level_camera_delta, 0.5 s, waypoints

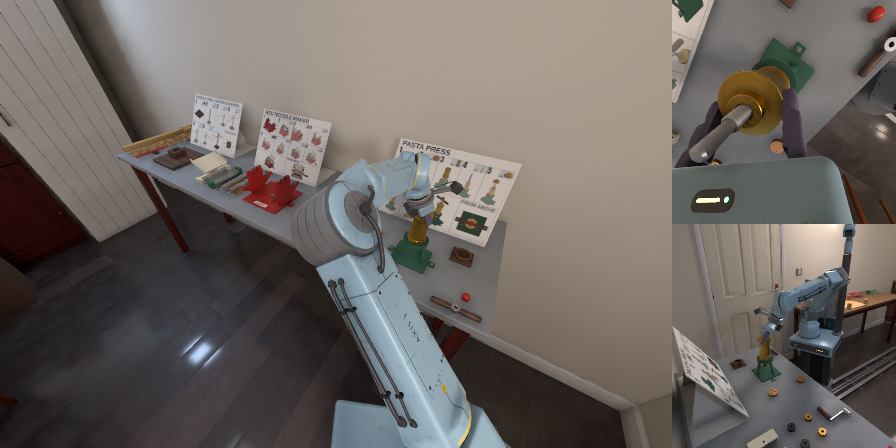R 263 451 539, 45 89 11, 25 0 -97, 58. Base. Camera 641, 0 65 76, 100 0 0

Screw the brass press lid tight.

R484500503500563499490 B500500500
